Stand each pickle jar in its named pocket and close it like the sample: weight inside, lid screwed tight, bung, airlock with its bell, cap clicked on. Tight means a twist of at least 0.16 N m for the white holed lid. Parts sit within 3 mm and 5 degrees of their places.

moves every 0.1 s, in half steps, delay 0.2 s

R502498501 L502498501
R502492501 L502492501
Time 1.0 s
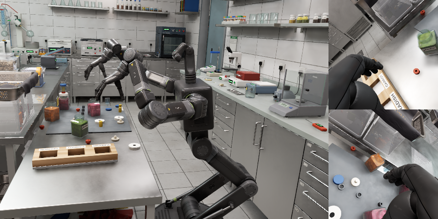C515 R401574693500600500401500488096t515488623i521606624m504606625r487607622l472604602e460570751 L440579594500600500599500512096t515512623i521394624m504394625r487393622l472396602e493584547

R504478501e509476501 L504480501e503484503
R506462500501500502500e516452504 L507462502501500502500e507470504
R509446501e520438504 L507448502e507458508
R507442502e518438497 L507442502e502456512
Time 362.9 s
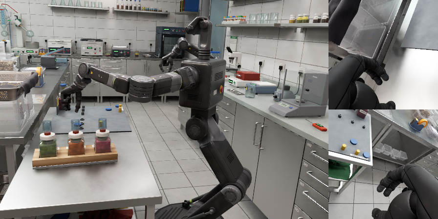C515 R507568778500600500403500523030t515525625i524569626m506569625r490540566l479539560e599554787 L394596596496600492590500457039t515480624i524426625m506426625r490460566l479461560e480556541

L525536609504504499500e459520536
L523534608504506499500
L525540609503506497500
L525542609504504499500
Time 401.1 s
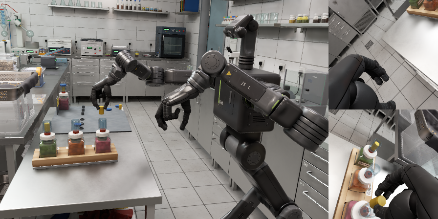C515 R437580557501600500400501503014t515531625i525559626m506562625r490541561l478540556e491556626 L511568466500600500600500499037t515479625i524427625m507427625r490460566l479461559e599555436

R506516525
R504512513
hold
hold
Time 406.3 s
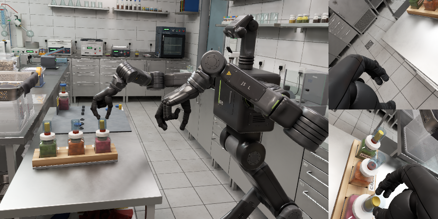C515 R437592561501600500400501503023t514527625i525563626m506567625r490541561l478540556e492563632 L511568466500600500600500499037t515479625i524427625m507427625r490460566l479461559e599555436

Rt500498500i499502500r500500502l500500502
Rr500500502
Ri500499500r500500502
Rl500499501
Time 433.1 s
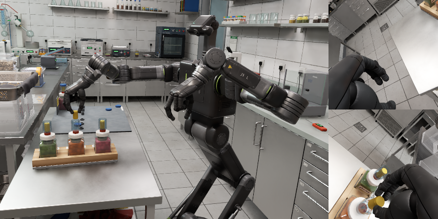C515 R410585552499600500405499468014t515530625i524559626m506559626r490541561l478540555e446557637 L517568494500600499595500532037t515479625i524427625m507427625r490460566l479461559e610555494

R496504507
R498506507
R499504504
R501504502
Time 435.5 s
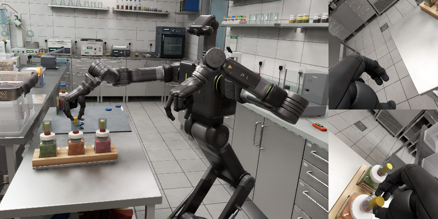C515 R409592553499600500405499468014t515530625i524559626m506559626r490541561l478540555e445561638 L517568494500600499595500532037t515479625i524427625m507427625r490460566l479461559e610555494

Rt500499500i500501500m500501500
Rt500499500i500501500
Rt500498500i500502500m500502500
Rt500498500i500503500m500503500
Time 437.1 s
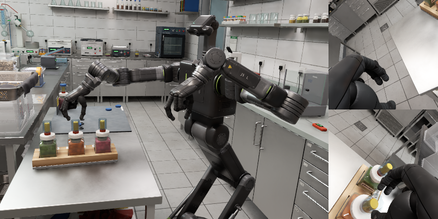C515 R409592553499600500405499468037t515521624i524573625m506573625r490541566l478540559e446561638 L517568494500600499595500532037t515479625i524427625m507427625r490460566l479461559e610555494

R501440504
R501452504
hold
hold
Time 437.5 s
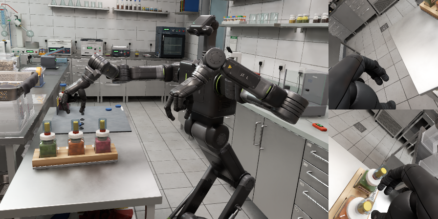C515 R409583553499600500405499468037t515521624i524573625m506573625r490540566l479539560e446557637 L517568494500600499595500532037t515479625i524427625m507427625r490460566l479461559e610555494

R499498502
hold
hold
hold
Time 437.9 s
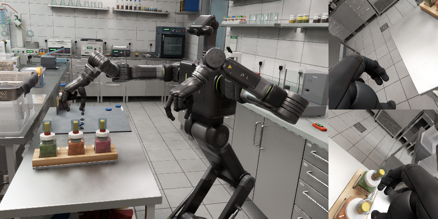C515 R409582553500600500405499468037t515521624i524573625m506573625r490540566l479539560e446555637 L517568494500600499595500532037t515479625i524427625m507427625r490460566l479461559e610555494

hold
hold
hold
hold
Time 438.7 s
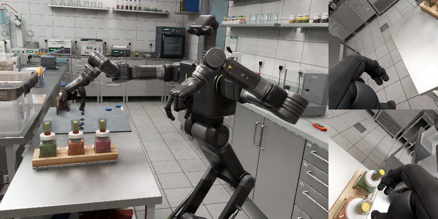C515 R409582553499600500405499468037t515521624i524573625m506573625r490540566l479539560e446555637 L517568494500600499595500532037t515479625i524427625m507427625r490460566l479461559e610555494

hold
hold
hold
hold
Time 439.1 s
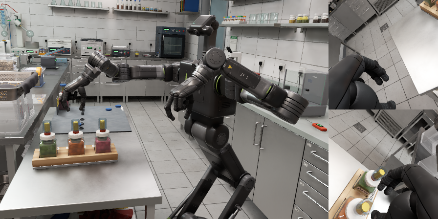C515 R409582553499600500405499468037t515521624i524573625m506573625r490540566l479539560e446555637 L517568494500600499595500532037t515479625i524427625m507427625r490460566l479461559e610555494

hold
hold
hold
hold
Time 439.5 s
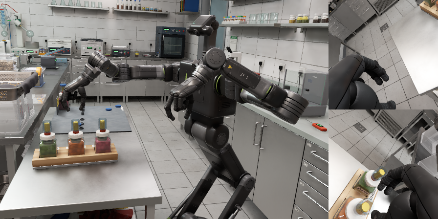C515 R409582553499600500405499468037t515521624i524573625m506573625r490540566l479539560e446555637 L517568494500600499595500532037t515479625i524427625m507427625r490460566l479461559e610555494

hold
hold
hold
hold
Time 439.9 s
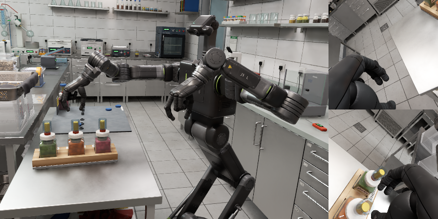C515 R409582553499600500405499468037t515521624i524573625m506573625r490540566l479539560e446555637 L517568494500600499595500532037t515479625i524427625m507427625r490460566l479461559e610555494

hold
hold
hold
hold
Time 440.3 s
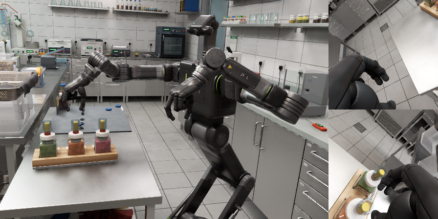C515 R409582553499600500405499468037t515521624i524573625m506573625r490540566l479539560e446555637 L517568494500600499595500532037t515479625i524427625m507427625r490460566l479461559e610555494

hold
hold
hold
hold
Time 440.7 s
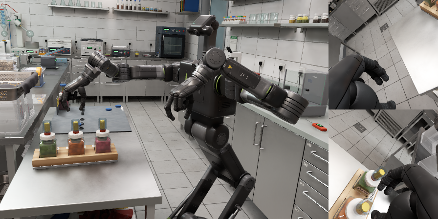C515 R409582553499600500405499468037t515521624i524573625m506573625r490540566l479539560e446555637 L517568494500600499595500532037t515479625i524427625m507427625r490460566l479461559e610555494

hold
hold
hold
hold
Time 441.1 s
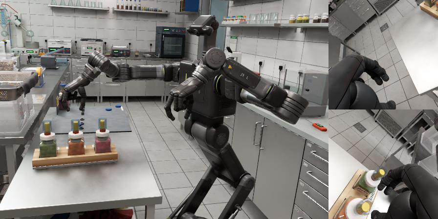C515 R409582553499600500405499468037t515521624i524573625m506573625r490540566l479539560e446555637 L517568494500600499595500532037t515479625i524427625m507427625r490460566l479461559e610555494

hold
hold
hold
hold
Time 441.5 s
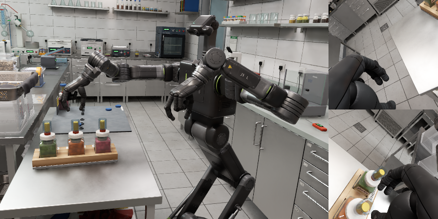C515 R409582553499600500405499468037t515521624i524573625m506573625r490540566l479539560e446555637 L517568494500600499595500532037t515479625i524427625m507427625r490460566l479461559e610555494

hold
hold
hold
hold
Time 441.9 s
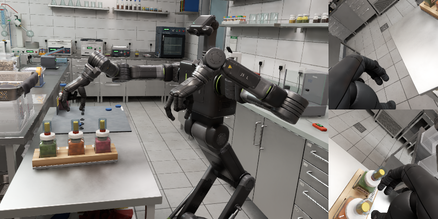C515 R409582553499600500405499468037t515521624i524573625m506573625r490540566l479539560e446555637 L517568494500600499595500532037t515479625i524427625m507427625r490460566l479461559e610555494

hold
hold
hold
hold
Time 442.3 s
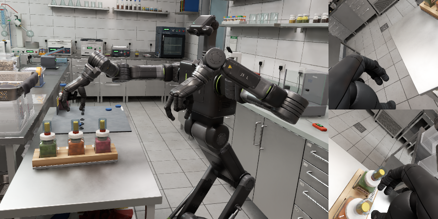C515 R409582553499600500405499468037t515521624i524573625m506573625r490540566l479539560e446555637 L517568494500600499595500532037t515479625i524427625m507427625r490460566l479461559e610555494

hold
hold
hold
hold
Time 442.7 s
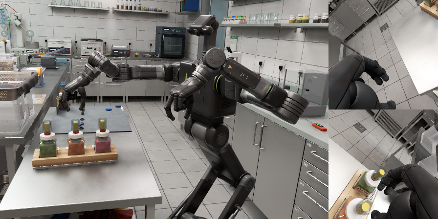C515 R409582553499600500405499468037t515521624i524573625m506573625r490540566l479539560e446555637 L517568494500600499595500532037t515479625i524427625m507427625r490460566l479461559e610555494

hold
hold
hold
hold
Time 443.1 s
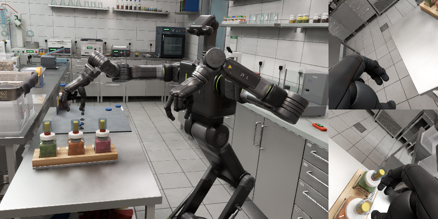C515 R409582553499600500405499468037t515521624i524573625m506573625r490540566l479539560e446555637 L517568494500600499595500532037t515479625i524427625m507427625r490460566l479461559e610555494

hold
hold
hold
hold
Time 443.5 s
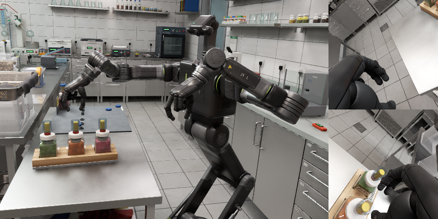C515 R409582553499600500405499468037t515521624i524573625m506573625r490540566l479539560e446555637 L517568494500600499595500532037t515479625i524427625m507427625r490460566l479461559e610555494

hold
hold
hold
hold
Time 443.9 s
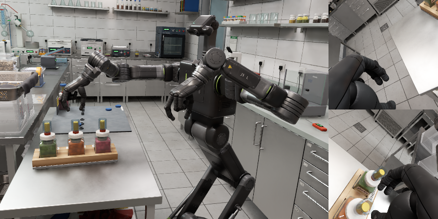C515 R409582553499600500405499468037t515521624i524573625m506573625r490540566l479539560e446555637 L517568494500600499595500532037t515479625i524427625m507427625r490460566l479461559e610555494

hold
hold
hold
hold
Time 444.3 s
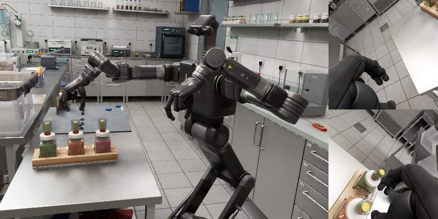C515 R409582553499600500405499468037t515521624i524573625m506573625r490540566l479539560e446555637 L517568494500600499595500532037t515479625i524427625m507427625r490460566l479461559e610555494

R493502531500504500500t500498500i500502500m500502500
R485508561500508500500t500492500i500507500m500507500
R476516591500512500500t500488500i500511500m500512500e479524575
R472520605500512500500e481530581
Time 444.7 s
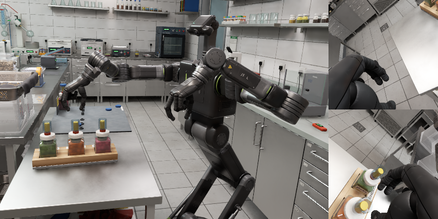C515 R409582556499600500405499470039t515520624i524574625m506574625r490540566l479539560e445555638 L517568494500600500595500532037t515479625i524427625m507427625r490460566l479461559e610555494

R469524610500514500500m500505500
R471526609500514500500
R472528607499514498500
R473530609501514498500
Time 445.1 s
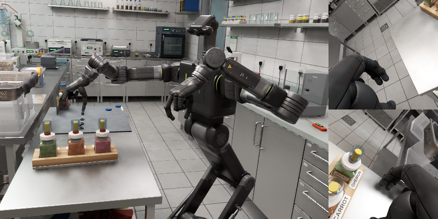C515 R404586573499600500403499477060t515509624i524584625m506585625r490540566l479539560e442561654 L517568494500600499595500532037t515479625i524427625m507427625r490460566l479461559e610555494

R473534609502512499500
R471536609500512500500
R472538607500514500500
R472540605499514498500
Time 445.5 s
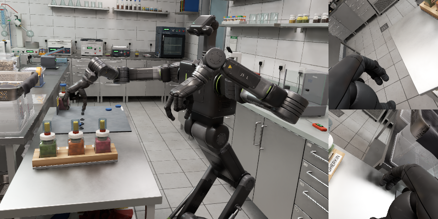C515 R397594597499600500401499487061t515509624i524584625m506585625r490540566l479539560e441564673 L517568494500600500595500532037t515479625i524427625m507427625r490460566l479461559e610555494

R472544605500514500500
R472546605500512500500
R473546602500512500500
R474546600500512500500
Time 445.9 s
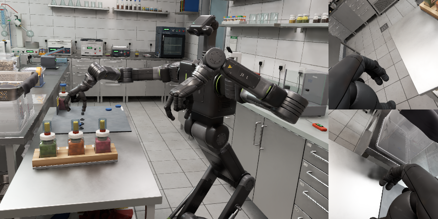C515 R392602617499600500400499497061t515509624i524584625m506585625r490540566l479539560e445567690 L517568494500600499595500532037t515479625i524427625m507427625r490460566l479461559e610555494

R474550600500514500500
R474552600502514499500
R472554601502514499500
R474556598500512500500
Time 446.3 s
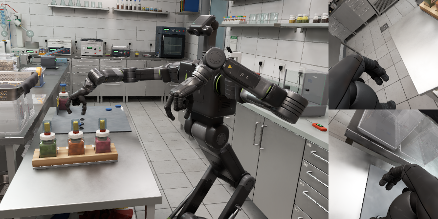C515 R386612637500600500400500505061t515509624i524584625m506585625r490540566l479539560e451568703 L517568494500600499595500532037t515479625i524427625m507427625r490460566l479461559e610555494

R473556596500512500500
R474554594500512500500
R478548580500510500500
R485540561500508500500
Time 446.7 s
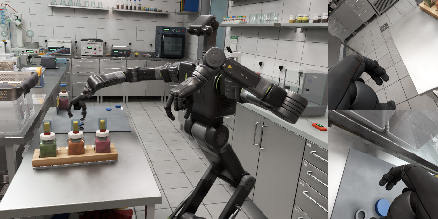C515 R381623657500600500401500514061t515509624i524584625m506585625r490540566l479539560e457568712 L517568494500600499595500532037t515479625i524427625m507427625r490460566l479461559e610555494

R491522532
R497508511
hold
R502498499
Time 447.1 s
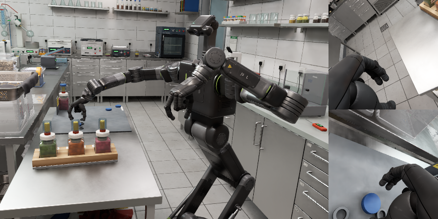C515 R378630667500600500402500518061t515509624i524584625m506585625r490540566l479539560e460568716 L517568494500600499595500532037t515479625i524427625m507427625r490460566l479461559e610555494

hold
hold
hold
R501498498
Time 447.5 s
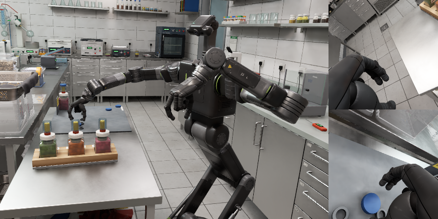C515 R378630667500600500402500518061t515509624i524584625m506585625r490540566l479539560e460568716 L517568494500600499595500532037t515479625i524427625m507427625r490460566l479461559e610555494

hold
hold
R499498498
hold
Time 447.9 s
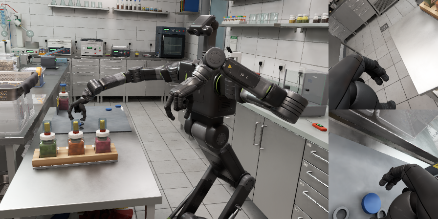C515 R378630667500600500402500518061t515509624i524584625m506585625r490540566l479539560e460568716 L517568494500600499595500532037t515479625i524427625m507427625r490460566l479461559e610555494

hold
hold
hold
hold
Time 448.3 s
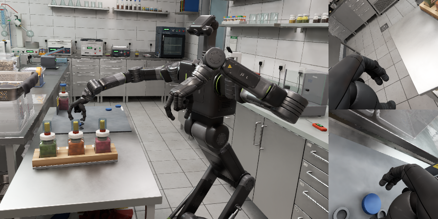C515 R378630667500600500402500518061t515509624i524584625m506585625r490540566l479539560e460568716 L517568494500600499595500532037t515479625i524427625m507427625r490460566l479461559e610555494

hold
hold
hold
hold
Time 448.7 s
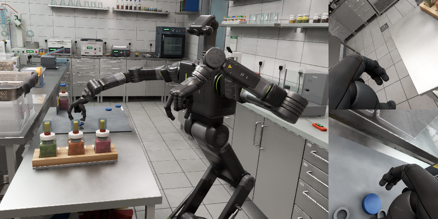C515 R378630667500600500402500518061t515509624i524584625m506585625r490540566l479539560e460568716 L517568494500600499595500532037t515479625i524427625m507427625r490460566l479461559e610555494

hold
hold
hold
hold
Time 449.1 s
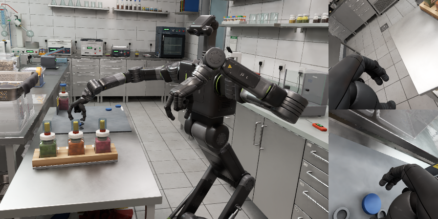C515 R378630667500600500402500518061t515509624i524584625m506585625r490540566l479539560e460568716 L517568494500600499595500532037t515479625i524427625m507427625r490460566l479461559e610555494

hold
hold
hold
R502512499
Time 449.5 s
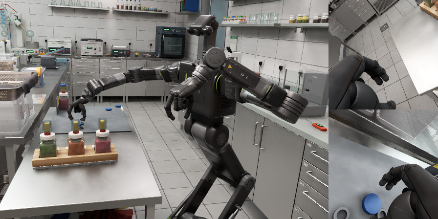C515 R378630667500600500402500518061t515509624i524584625m506585625r490540566l479539560e460568716 L517568494500600499595500532037t515479625i524427625m507427625r490460566l479461559e610555494

R502524499499500502500
R502530499
R500528500
R500524500
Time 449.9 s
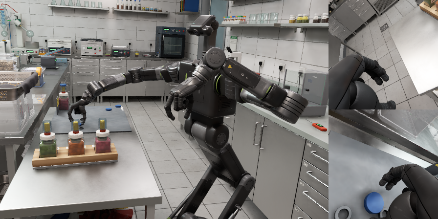C515 R378633667499600500402500518061t515509624i524584625m506585625r490540566l479539560e460569716 L517568494500600499595500532037t515479625i524427625m507427625r490460566l479461559e610555494

R499520498
hold
hold
hold
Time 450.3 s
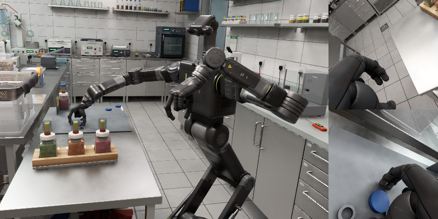C515 R378638666499600500402499518061t515509624i524584625m506585625r490540566l479539560e459571715 L517568494500600499595500532037t515479625i524427625m507427625r490460566l479461559e610555494

hold
hold
hold
hold
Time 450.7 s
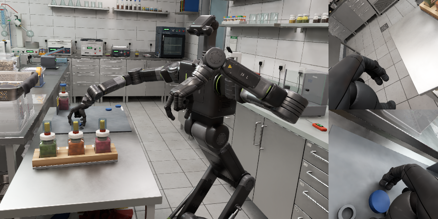C515 R378638666499600500402499518061t515509624i524584625m506585625r490540566l479539560e459571715 L517568494500600499595500532037t515479625i524427625m507427625r490460566l479461559e610555494

hold
hold
Rt500506500i500495500m500495500
hold
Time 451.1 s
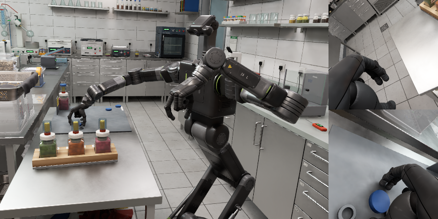C515 R378638666499600500402499518061t515509624i524584625m506585625r490540566l479539560e459571715 L517568494500600499595500532037t515479625i524427625m507427625r490460566l479461559e610555494

Ri500495500m500495500
Rt500505500i500495500m500495500
Ri500495500m500495500
Rt500504500i500495500m500495500
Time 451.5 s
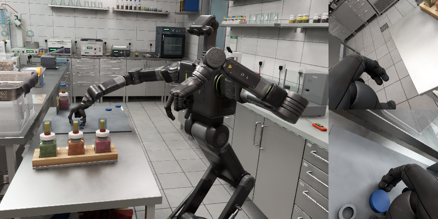C515 R378638666500600500402500518052t515512624i524579625m506580625r490540566l479539560e459571715 L517568494500600499595500532037t515479625i524427625m507427625r490460566l479461559e610555494

Rt500505500i500495500m500495500
Rt500505500i500495500m500495500
Rt500505500i500495500m500495500
Rt500505500i500495500m500495500
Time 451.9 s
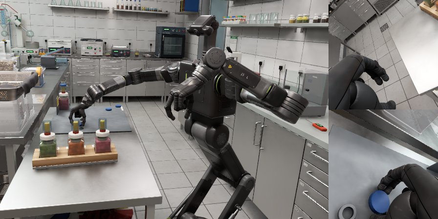C515 R378638666500600500402500518043t515515625i524572625m506573625r490540566l479539560e459571715 L517568494500600499595500532037t515479625i524427625m507427625r490460566l479461559e610555494

Rt500501500i500495500m500495500
Rt500504500i499499500m500499500
Rt501511499i499497499m500498499r500500499l500500498
R501500502t501517497i499495498m500496498r500500497
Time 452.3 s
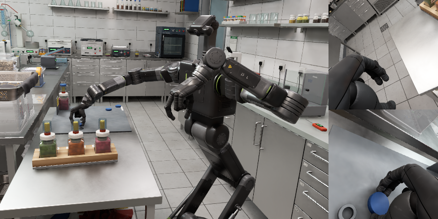C515 R378638666499600500402500518038t515515625i524568626m506568626r490540566l479539560e459571715 L517568494500600499595500532037t515479625i524427625m507427625r490460566l479461559e610555494

R501496502t501517497i499494498m500494498l501500497
R500492500t501517497i499491498m500492497r500500497
R500482500r500500497l501501497
R500474500
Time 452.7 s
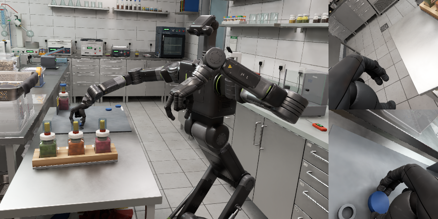C515 R379638666500600500402500518036t515518624i524569625m506569625r490540563l479539557e459571715 L517568494500600499595500532037t515479625i524427625m507427625r490460566l479461559e610555494

R500466500r499500497l500500498
R500464500l500500498
R500474500r500501497l500500498
R500488500
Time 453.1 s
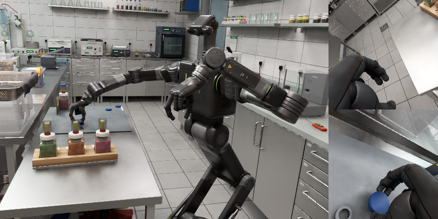C515 R378634667499600500402499518036t515518624i524568625m506569625r490540560l479540554e460569716 L517568494500600499595500532037t515479625i524427625m507427625r490460566l479461559e610555494

Rr500501498l500501498
hold
hold
R502498499r499501499l500501499
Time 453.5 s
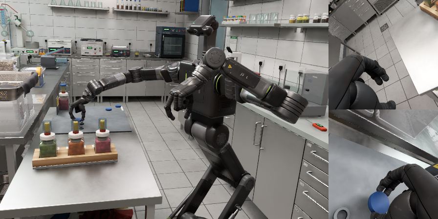C515 R378631667499600500402499518036t515518624i524568625m506569625r490541557l479541552e460568716 L517568494500600499595500532037t515479625i524427625m507427625r490460566l479461559e610555494

hold
hold
hold
hold
